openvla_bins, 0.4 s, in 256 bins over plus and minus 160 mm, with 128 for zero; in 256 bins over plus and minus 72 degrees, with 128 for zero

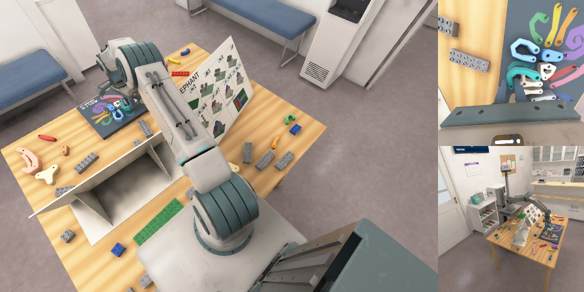R -396 -189 966, 1 53 85, -86 -43 27, 14. Base. Head -44 58. Camera 788, 0 -53 -85

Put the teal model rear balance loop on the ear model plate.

125 132 127 129 123 122 17 128 128 128 128 128
